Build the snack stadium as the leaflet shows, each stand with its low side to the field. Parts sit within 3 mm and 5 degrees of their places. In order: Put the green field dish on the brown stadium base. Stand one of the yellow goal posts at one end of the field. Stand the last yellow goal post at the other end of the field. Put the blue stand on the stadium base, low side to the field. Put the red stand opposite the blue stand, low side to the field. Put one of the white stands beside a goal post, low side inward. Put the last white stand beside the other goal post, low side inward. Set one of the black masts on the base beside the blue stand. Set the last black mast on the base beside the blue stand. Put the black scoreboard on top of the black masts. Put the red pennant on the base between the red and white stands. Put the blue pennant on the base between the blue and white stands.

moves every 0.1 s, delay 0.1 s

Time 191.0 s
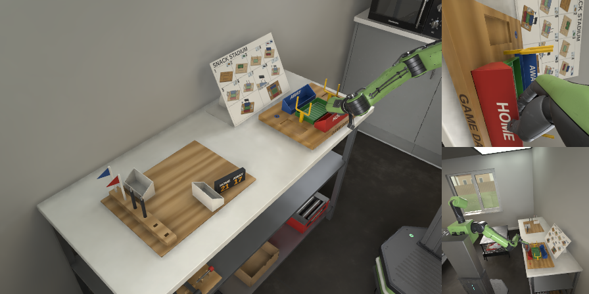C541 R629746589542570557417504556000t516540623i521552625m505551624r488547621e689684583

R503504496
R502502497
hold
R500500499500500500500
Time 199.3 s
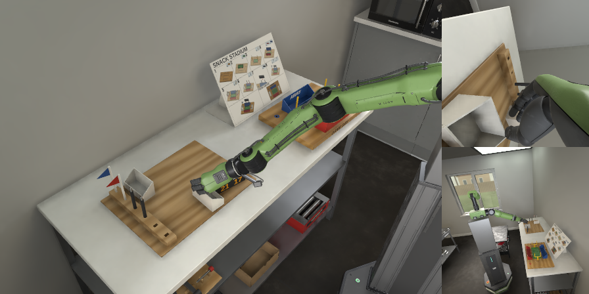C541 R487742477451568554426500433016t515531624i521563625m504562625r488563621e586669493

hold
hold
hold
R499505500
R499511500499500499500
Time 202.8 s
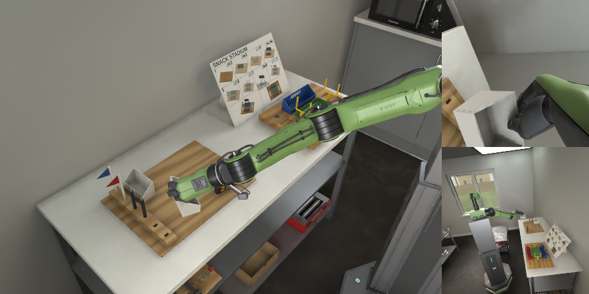C541 R472708441447563557423493436000t517543623i521555626m506553625r488549621e577669468

R500497499500500500500
hold
hold
B497500498
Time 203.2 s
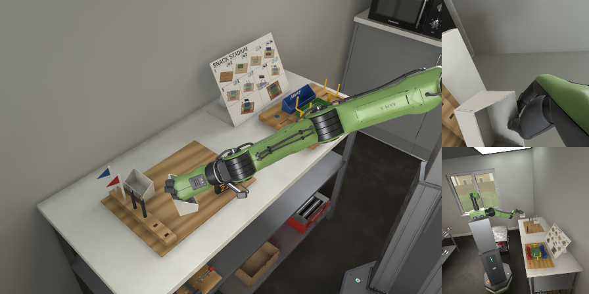C541 R471705439448563557423493436000t516543623i521555626m501552625r488548621e577668466

Rt502534480m504489494 B490500491
B479500481
B467501470
R502498506 B457502460
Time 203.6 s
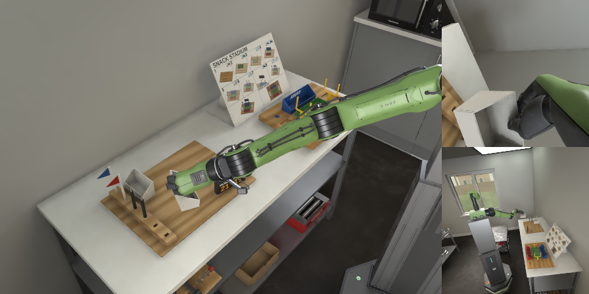C541 R472706447449563558422494438000t516543623i521555626m504553625r488548621e579668473

B448502453
R502498503 B441503449
Rt501533480 B437503445
B433504441
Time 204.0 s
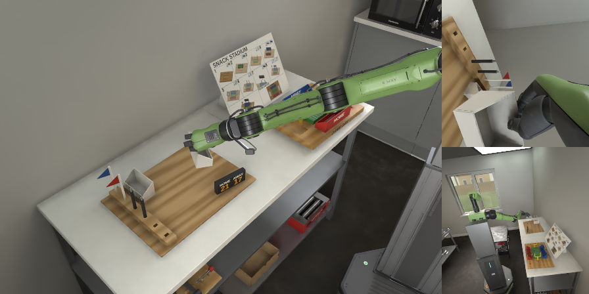C541 R484705496457563564414493449000t516543623i521555626m505553625r488548621e592668507

R502499500500500500500 B432504441
B433504441
B436503445
B441503449
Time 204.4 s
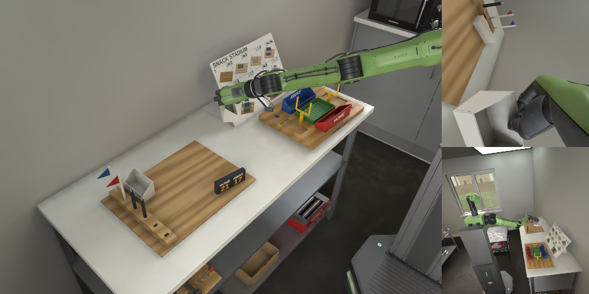C541 R509705559469563571406493465000t516543623i521555626m505553625r488548621e618668549

B448503454
Rt500533481i498473485m500487493 B456502461
B465501472
R498500497 B476501481
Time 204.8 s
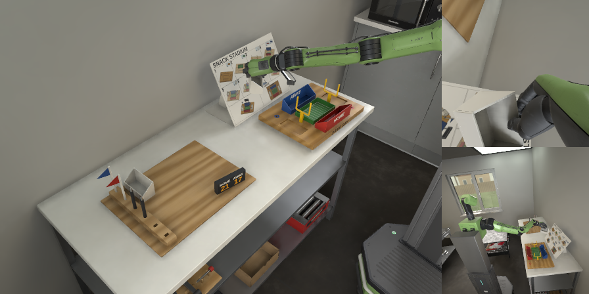C541 R538705604479563575402493479000t516543623i521555626m504553625r488548621e643668579

B488501489
R497500495
hold
hold
